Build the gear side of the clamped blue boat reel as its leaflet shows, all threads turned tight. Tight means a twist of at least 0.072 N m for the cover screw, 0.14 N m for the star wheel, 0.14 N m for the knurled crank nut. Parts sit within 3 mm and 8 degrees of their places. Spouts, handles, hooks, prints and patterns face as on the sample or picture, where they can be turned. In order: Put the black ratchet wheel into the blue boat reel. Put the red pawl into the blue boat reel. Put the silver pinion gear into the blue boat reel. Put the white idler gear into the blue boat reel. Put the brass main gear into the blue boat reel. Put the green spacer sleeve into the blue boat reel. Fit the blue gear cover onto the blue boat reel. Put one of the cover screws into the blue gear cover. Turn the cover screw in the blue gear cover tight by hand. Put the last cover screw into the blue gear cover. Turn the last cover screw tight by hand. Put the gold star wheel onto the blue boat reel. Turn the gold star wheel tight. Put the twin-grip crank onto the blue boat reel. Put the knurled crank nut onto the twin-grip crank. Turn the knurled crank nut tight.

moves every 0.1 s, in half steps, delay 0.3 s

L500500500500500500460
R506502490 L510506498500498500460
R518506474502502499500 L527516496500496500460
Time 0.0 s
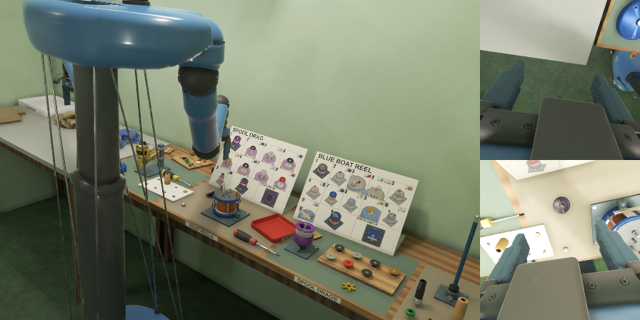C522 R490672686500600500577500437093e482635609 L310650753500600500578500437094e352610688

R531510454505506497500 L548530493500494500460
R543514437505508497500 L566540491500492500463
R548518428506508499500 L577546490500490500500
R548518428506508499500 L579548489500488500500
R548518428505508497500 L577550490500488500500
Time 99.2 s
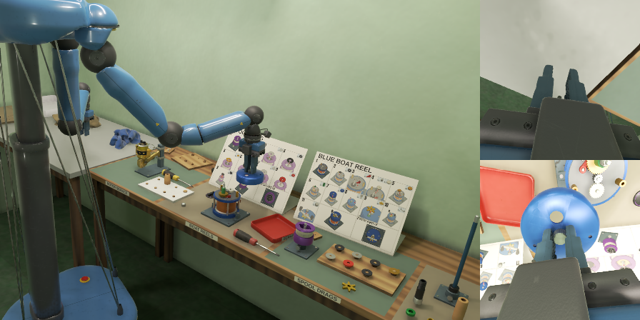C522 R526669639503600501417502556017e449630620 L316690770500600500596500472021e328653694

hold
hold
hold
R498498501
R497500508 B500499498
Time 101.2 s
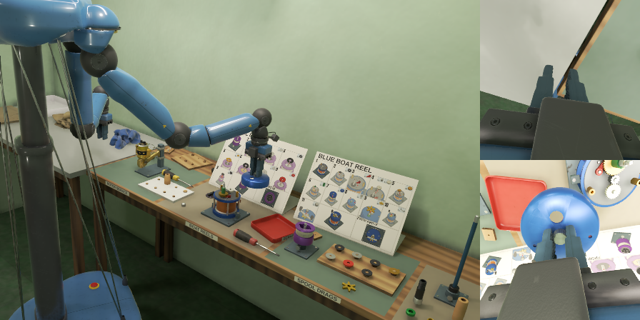C522 R531669632500600500421500561017e456626609 L343690761500600500592500460021e345653684

R496498511500498500500 B500501498
R497498512 B500501496
R499498512500498500500 B501501494
R498500514500496500500 B501501493
R498500519500496500500 B502501491
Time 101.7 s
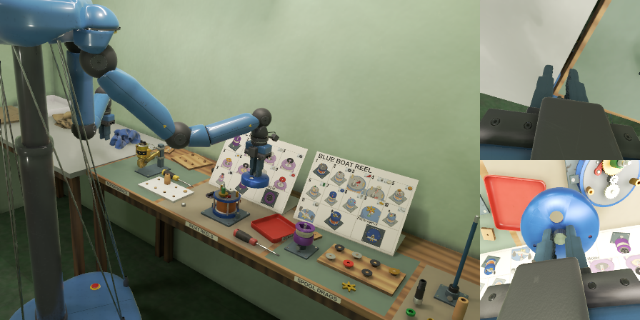C522 R531669633500600500420500560017e457626608 L345690760500600500591500459021e347653683

R499500525500496500500 B502501489
R496498529500494500500 B502502487
R495498531500494500500 B502502485
R495496536500494500500 B502503483
R496498537500492500500 B502503482
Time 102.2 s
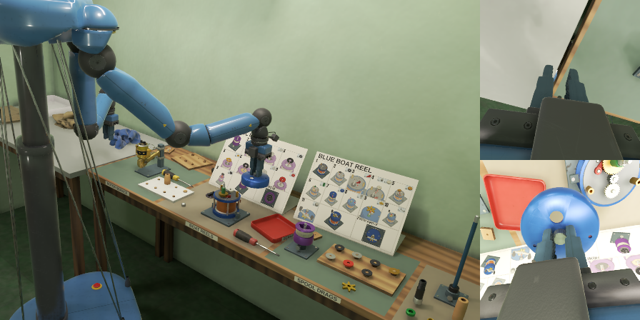C522 R531669633500600500420500560017e457625608 L350690761500600500590500456021e349653684

R495498540502492499500 B503503481
R494498543502492499500 B503502480
R495498545500492500500 B503503479
R496500546500492500500 B503503478
R494498547500490500500 B503504477
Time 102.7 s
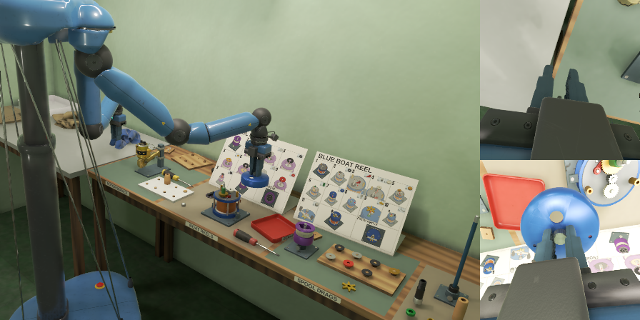C522 R531669633500600500420500560017e456623608 L359690763500600500587500451021e353653686

R492498548500490500500 B503504477
R493498550500490500500 B504503477
R493498550500490500500 B504503477
R494498547500492500500 B503503477
R494500547502492499500 B503504477
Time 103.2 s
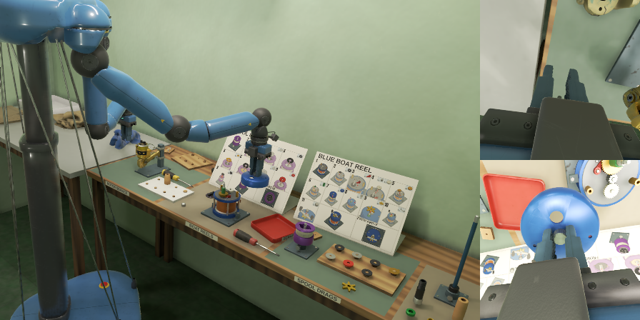C522 R531669633500600500420500560017e456620608 L373690765500600500582500442021e359653688

R492498548502490499500 B503503477
R493498545500490500500 B503503478
R495498545500492500500 B503503479
R494498543500492500500 B503503480
R495498540500492500500 B503503481
